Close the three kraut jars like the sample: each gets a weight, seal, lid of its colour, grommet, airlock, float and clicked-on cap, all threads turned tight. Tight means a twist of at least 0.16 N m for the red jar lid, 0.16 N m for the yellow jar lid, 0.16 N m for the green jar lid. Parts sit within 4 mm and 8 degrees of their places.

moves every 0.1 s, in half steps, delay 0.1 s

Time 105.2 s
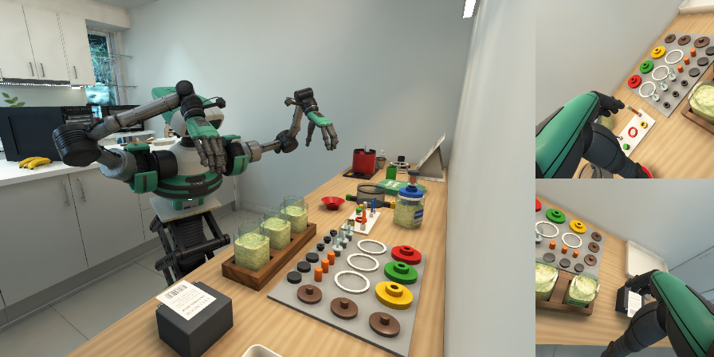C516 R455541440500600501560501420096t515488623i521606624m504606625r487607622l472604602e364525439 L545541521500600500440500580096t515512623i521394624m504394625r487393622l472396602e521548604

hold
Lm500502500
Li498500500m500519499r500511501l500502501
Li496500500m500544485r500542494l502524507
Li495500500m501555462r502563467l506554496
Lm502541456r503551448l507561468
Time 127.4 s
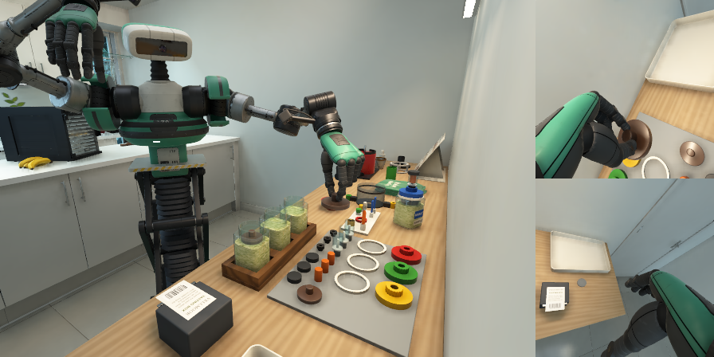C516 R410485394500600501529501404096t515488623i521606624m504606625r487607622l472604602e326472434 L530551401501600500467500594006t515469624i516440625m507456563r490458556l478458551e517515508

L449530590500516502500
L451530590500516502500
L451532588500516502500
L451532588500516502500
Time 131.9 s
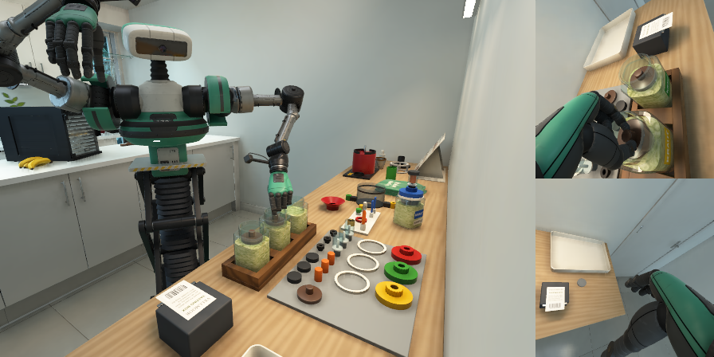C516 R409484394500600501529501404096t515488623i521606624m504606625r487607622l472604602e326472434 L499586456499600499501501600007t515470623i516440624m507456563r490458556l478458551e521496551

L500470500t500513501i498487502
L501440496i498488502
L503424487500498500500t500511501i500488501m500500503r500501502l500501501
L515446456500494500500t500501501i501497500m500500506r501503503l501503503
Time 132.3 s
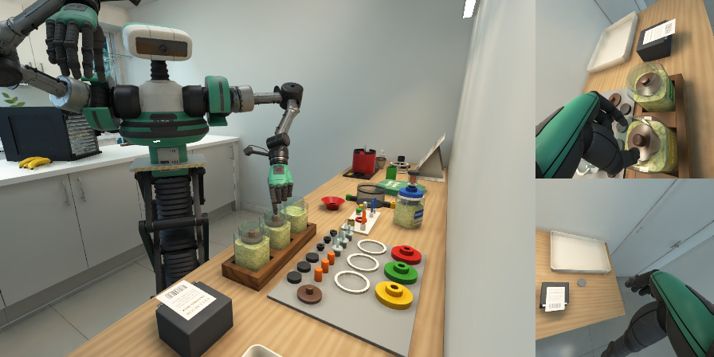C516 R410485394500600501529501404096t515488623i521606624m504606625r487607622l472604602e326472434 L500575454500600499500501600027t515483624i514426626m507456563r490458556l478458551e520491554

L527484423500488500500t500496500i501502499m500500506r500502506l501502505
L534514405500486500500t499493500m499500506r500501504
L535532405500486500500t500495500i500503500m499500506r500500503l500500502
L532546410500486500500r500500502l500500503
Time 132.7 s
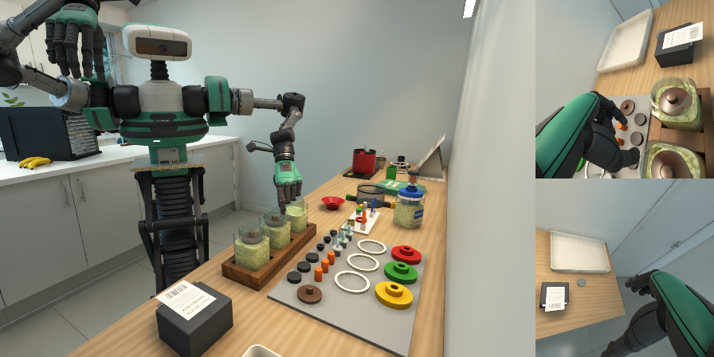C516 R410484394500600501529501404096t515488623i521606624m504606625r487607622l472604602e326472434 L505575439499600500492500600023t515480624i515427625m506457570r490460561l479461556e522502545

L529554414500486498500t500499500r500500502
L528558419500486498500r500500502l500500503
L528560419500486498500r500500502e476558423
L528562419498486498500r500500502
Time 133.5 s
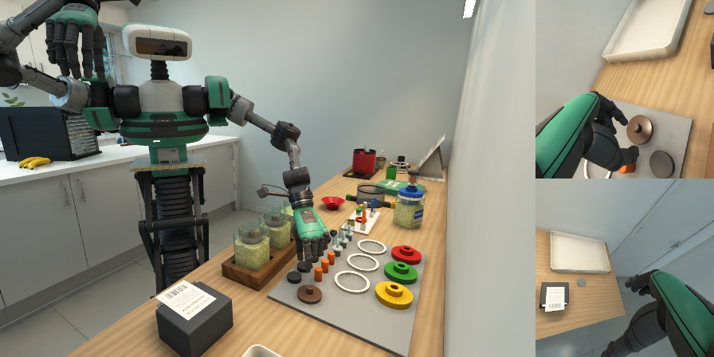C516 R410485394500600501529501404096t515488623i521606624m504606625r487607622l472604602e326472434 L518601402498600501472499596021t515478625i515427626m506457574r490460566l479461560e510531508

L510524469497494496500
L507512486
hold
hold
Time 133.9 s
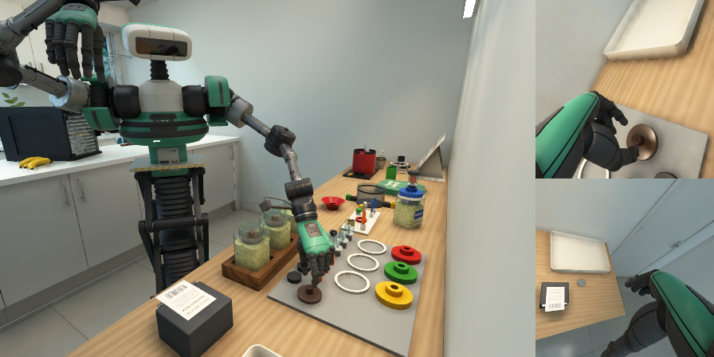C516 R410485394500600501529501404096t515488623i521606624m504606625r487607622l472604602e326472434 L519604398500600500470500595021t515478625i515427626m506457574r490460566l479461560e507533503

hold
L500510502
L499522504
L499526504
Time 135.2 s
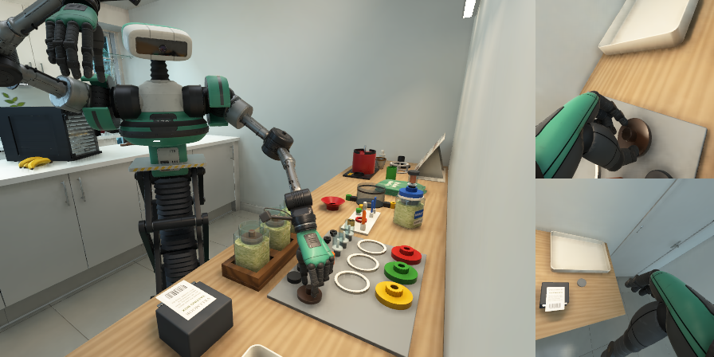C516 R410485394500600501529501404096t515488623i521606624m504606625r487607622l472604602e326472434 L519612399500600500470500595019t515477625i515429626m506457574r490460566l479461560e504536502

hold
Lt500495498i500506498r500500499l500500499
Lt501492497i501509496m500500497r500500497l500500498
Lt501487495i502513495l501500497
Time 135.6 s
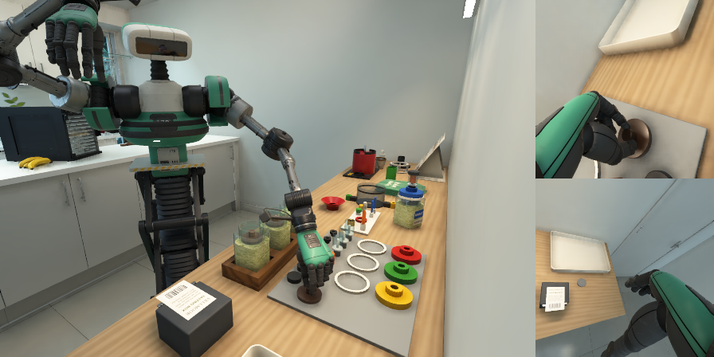C516 R410485394500600501529501404096t515488623i521606624m504606625r487607622l472604602e326472434 L519612399500600500470500595007t515469624i515439625m506456573r490460565l479461559e504536502

Lm500500497r500500497
L500494500t501487496m500500497r500500497l501500497
L500478500m500500497r500500497
L501458504m500500497r500500497l500500498
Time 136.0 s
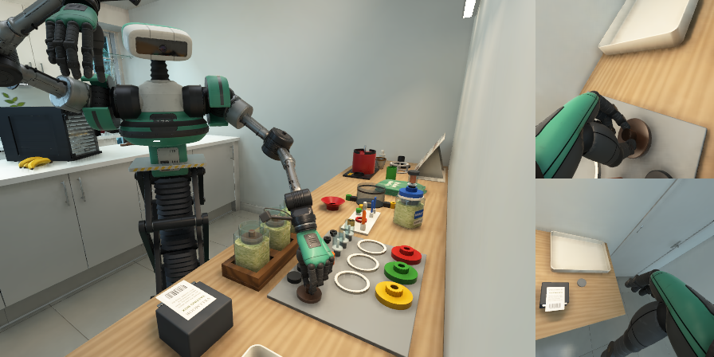C516 R410485394500600501529501404096t515488623i521606624m504606625r487607622l472604602e326472434 L519610399500600500470500595006t515468624i516439625m506456569r490460561l479461555e505535503

L498438521500504500500m500500497r500500497l500500498
L499424543500508500500
L498424568500510500500m500500497r500499498l500499498e553454577
L498432588500514502500
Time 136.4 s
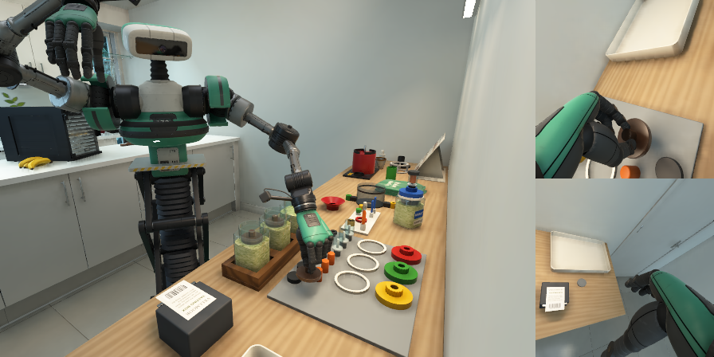C516 R410485394500600501529501404096t515488623i521606624m504606625r487607622l472604602e326472434 L519595407501600499474501596006t515468624i516439625m506456566r491460558l479460553e513529514

L496440599502516502500m500500497l500499498
L496440599502516502500t502487496m500499498r499499499
L496440597502516502500
L497440597500516502500
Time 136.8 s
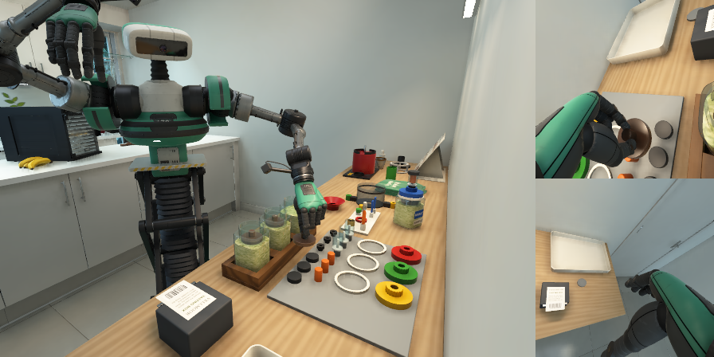C516 R410485394500600501529501404096t515488623i521606624m504606625r487607622l472604602e326472434 L518583428501600500485500599006t515468624i516439625m506455563r490459557l479459551e521514534

L496442599500516502500r500499499l500499499
L496444601502516502500
L497452605502516502500
L498466609500518502500e470396574
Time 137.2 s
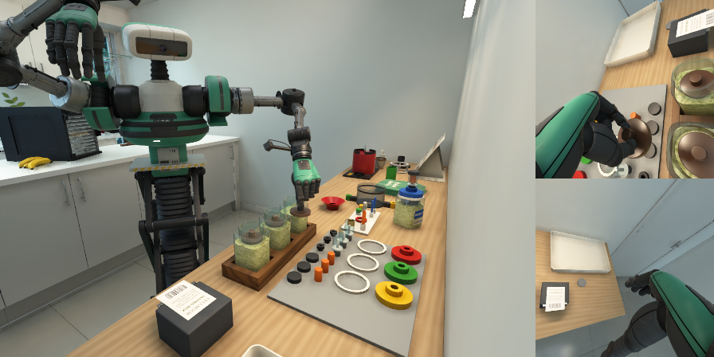C516 R410485394500600501529501404096t515488623i521606624m504606625r487607622l472604602e326472434 L518571449500600500496500600006t515468624i516439625m506455563r490458556l478459551e521492552

L496484611500518502500
L496496611500516502500
L498506609500516502500
L500512598500514500500
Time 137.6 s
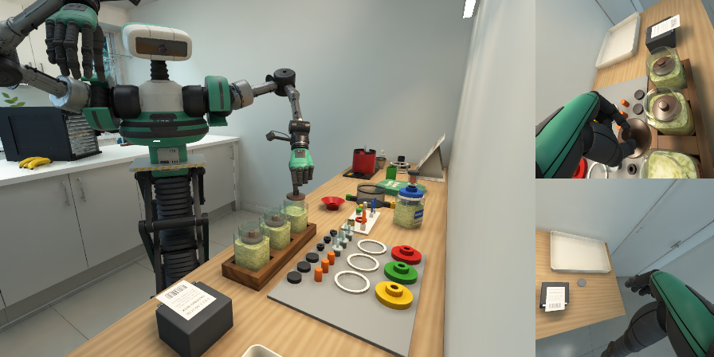C516 R410485394500600501529501404096t515488623i521606624m504606625r487607622l472604602e326472434 L517570473500600500509500600006t515468624i516439625m506455563r490458556l478458551e512476567

L499512572500510500500
L499508545
L501504522502502502500
hold
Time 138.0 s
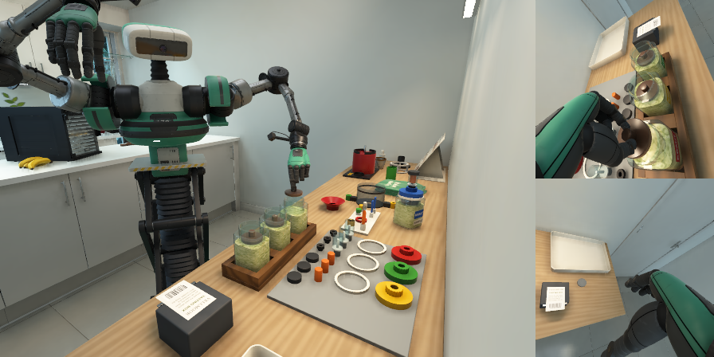C516 R410484394500600501529501404096t515488623i521606624m504606625r487607622l472604602e326472434 L517572484500600500513500599006t515468624i516439625m506455563r490458556l478458551e507475574

hold
hold
hold
hold
hold
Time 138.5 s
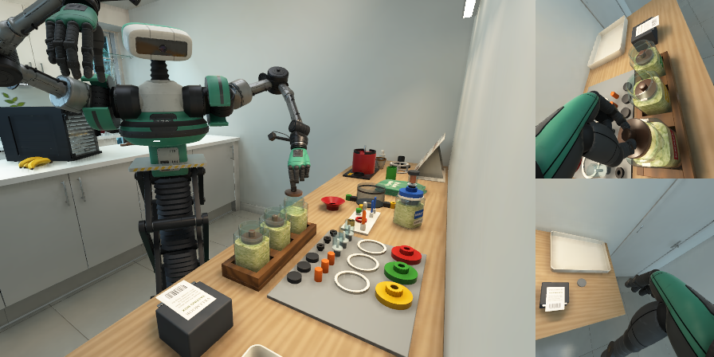C516 R410484394500600501529501404096t515488623i521606624m504606625r487607622l472604602e326472434 L517572484500600500514500599006t515468624i516439625m506455563r490458556l478458551e507475574

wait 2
L502514500
L504528497
L502536498
L502538500
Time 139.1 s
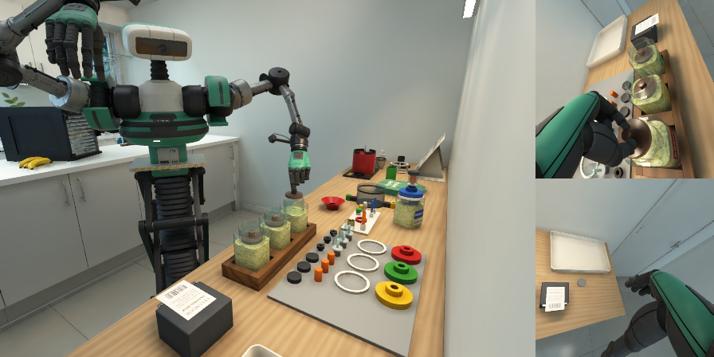C516 R410484394500600501529501404096t515488623i521606624m504606625r487607622l472604602e326472434 L517576483500600500514500599006t515468624i516439625m506455563r490458556l478458551e509477572

L500540500
L500538500
L500532500
L498528500
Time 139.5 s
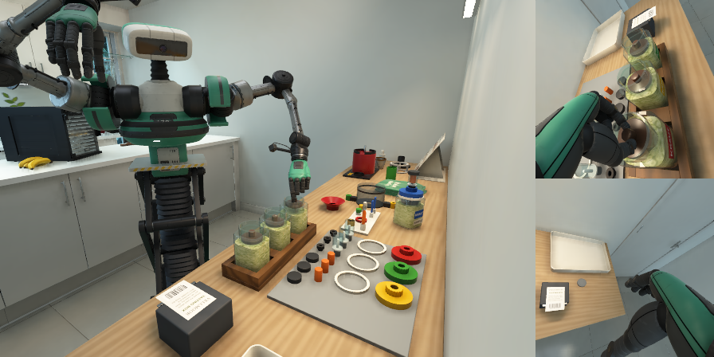C516 R410485394500600501529501404096t515488623i521606624m504606625r487607622l472604602e326472434 L518584483500600500514500599006t515468624i516439625m506455563r490458556l478458551e512481569

L500516500
hold
hold
hold
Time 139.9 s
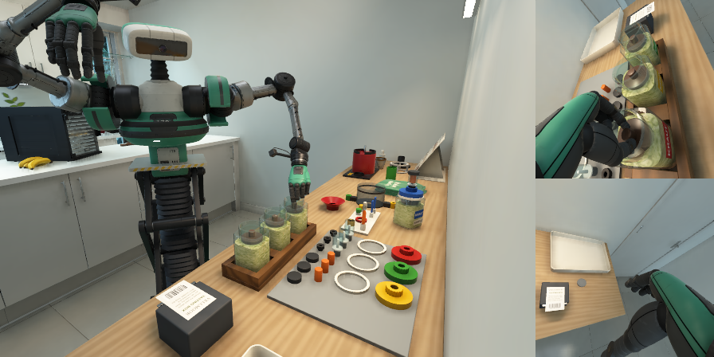C516 R409485394500600501529501404096t515488623i521606624m504606625r487607622l472604602e326472434 L518587483500600500514500599005t515467624i516438625m506455563r490458556l478458551e513482568

hold
Lt501491497i501510497r500499500
Lt500497499i500503499
Lt500501500i500499500r500501500
Lt500502500i500499500r500501500
Lt500503500i500498500
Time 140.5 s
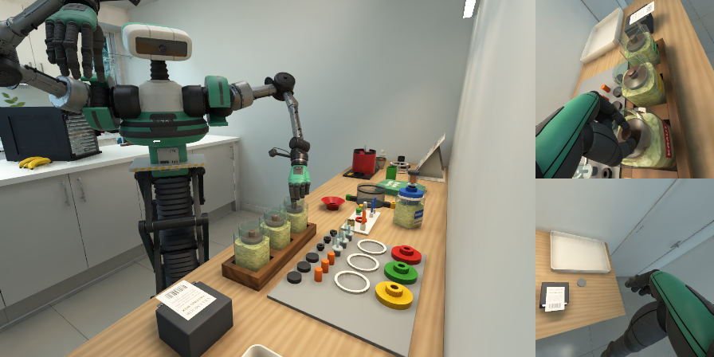C516 R410485394500600501529501404096t515488623i521606624m504606625r487607622l472604602e326472434 L518587483500600500514500599006t515467624i516437625m506455563r490458556l478458551e513482568

Lt500504500
hold
Lt500505500i500498499
Lt500506501i500497500
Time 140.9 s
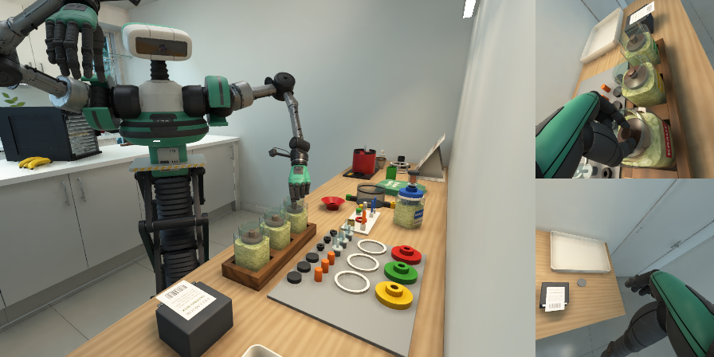C516 R410485394500600501529501404096t515488623i521606624m504606625r487607622l472604602e326472434 L518587483500600500514500599006t515467623i516437625m506455563r490459556l478459551e513482568

Lt500507501i500496500
Lt500508501i500496500
Lt500509501i500496500
Lt500510501i500495500
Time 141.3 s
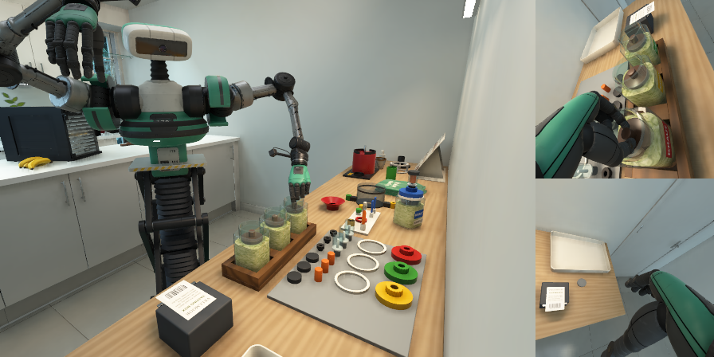C516 R410485394500600501529501404096t515488623i521606624m504606625r487607622l472604602e326472434 L518587483500600500513500599006t516467623i516437625m506455563r490459556l478459551e513482568

hold
Lt500511501i500494500
Lt500512500i500493500
L498498502t499512501
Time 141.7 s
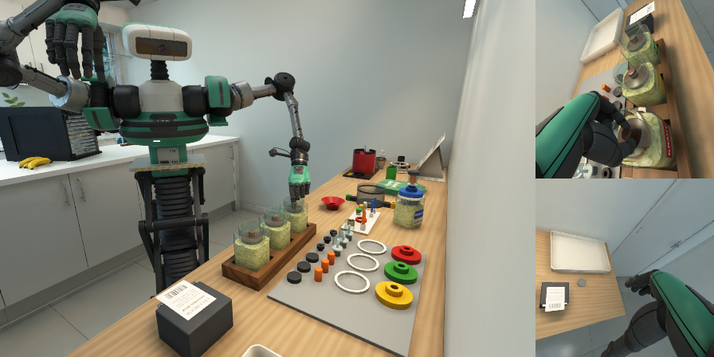C516 R410485394500600501529501404096t515488623i521606624m504606625r487607622l472604602e326472434 L518587483500600500513500599006t516467623i516438625m506455563r490459556l478459551e513482568

L498484502t499513501i499491501
L500466500t499515501i499489501
L507442493t500522500i499483500m500501504r500501502l500500503
L517428482498498500500t500525499i499481499m500500506r500501506l500501503
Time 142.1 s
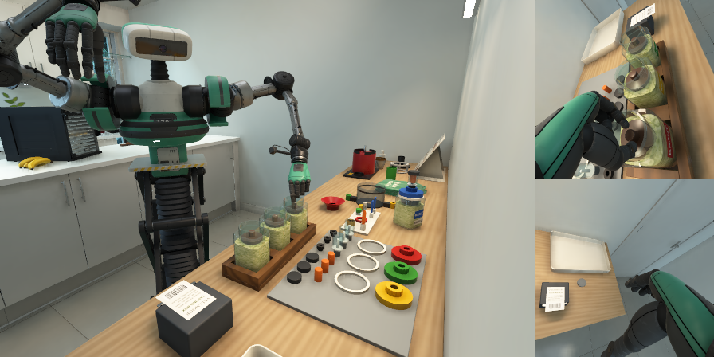C516 R410485394500600501529501404096t515488623i521606624m504606625r487607622l472604602e326472434 L518584483500600501514500599016t515475623i516432625m506455563r490459556l478459551e511480569

L540448457498492500500t501520499i500486500m500500506r500501505l501502506
L564480434500486500500t500511501i500489501m500500506l500501503
L574508423500484500500t500507501i500489501m500501505r500500502l501502503
L576520423500484500500t500509501i500486500m500501504r500500502l501501503
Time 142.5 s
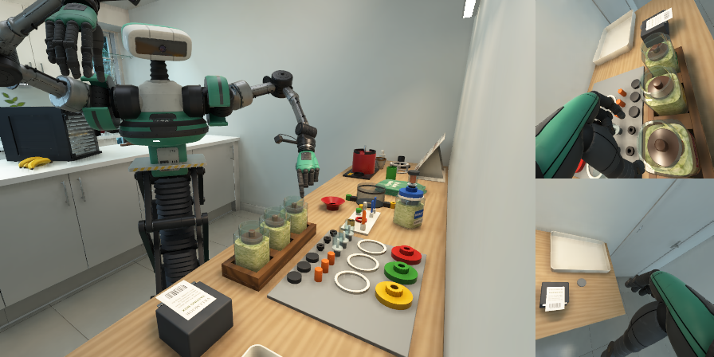C516 R409484395500600501529501404096t515488623i521606624m504606625r487607622l472604602e326472434 L528574473500600500507500600052t515500624i515410625m506456571r490460562l478460556e515483564

L572528424498486498500t500511499i500486498r500500502
L569534427498486498500r500500502
L569538429500486498500i500497499r500500502l500500501
L569540431500486498500r500500502
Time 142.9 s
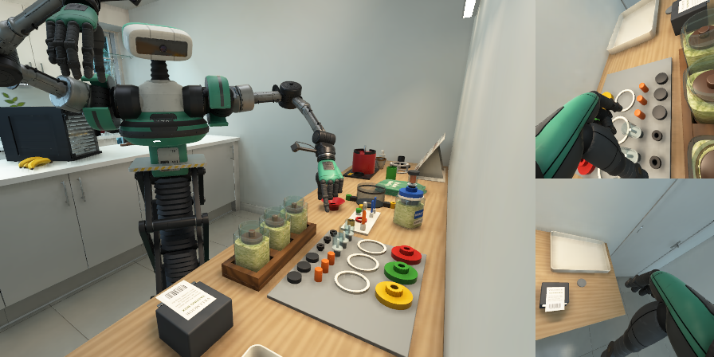C516 R410484394500600501529501404096t515488623i521606624m504606625r487607622l472604602e326472434 L543580457499600500496500600069t515511623i515397625m506457574r490460564l479461559e521497551

L571542428498486498500
L571542428497486496500
L562552436499484496500
L552564446500482498500
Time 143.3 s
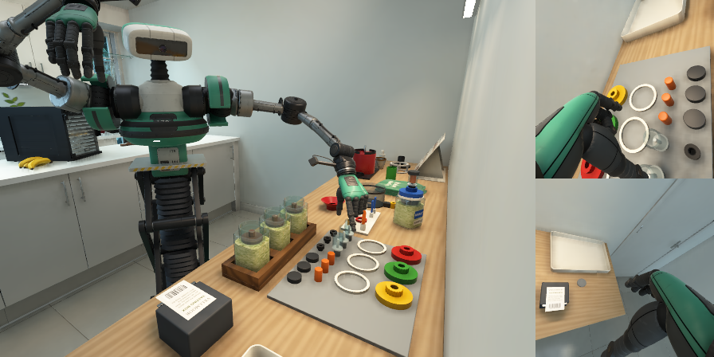C516 R410485394500600501529501404096t515488623i521606624m504606625r487607622l472604602e326472434 L558590442499600499486501599071t515512623i515395624m506457574r490460566l479461559e522512534

L535574462500484498500
L522578477499488496500
L512564489499492496500
L507542494
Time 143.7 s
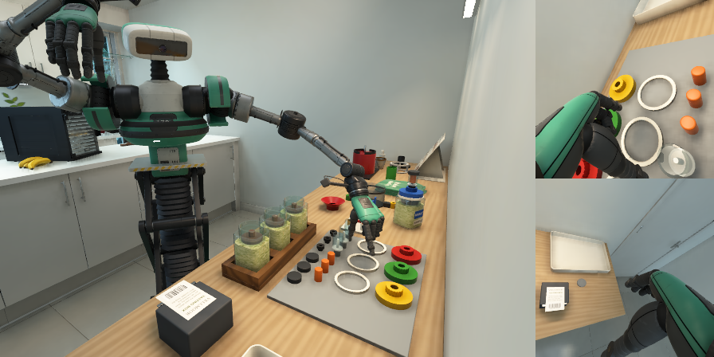C516 R410485394500600501529501404096t515488623i521606624m504606625r487607622l472604602e326472434 L564605435499600500476500597071t515512623i515395624m506457574r490460566l479461559e517523521

L504520497500498498500
hold
hold
L500500500
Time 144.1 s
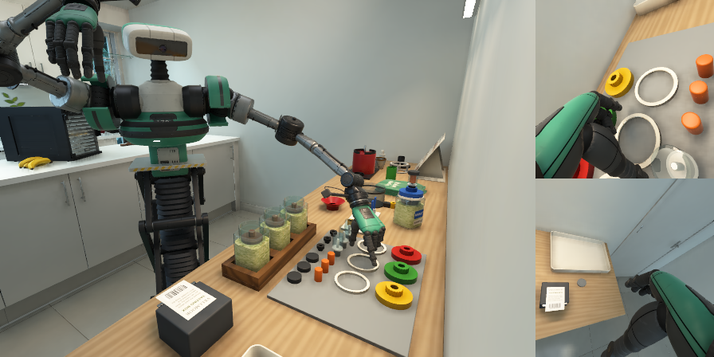C516 R410484394500600501529501404096t515488623i521606624m504606625r487607622l472604602e326472434 L565609434500600499474501597071t515512623i515395624m506457574r490460566l479461559e516525520

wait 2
Li501500500m500500504
Li504499500m499495523
Li507499500m499471544
Li507498500m500446544
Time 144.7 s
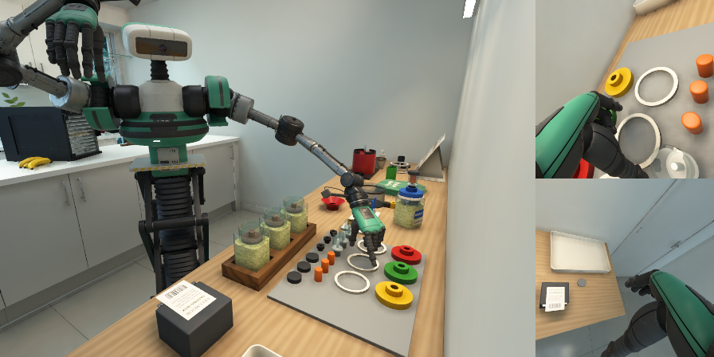C516 R410485394500600501529501404096t515488623i521606624m504606625r487607622l472604602e326472434 L565609434500600499474501597071t515512623i518396625m506456589r490460566l479461559e516525520

Lm501448526
Lm502463507
Lm501483500
Lm500493500
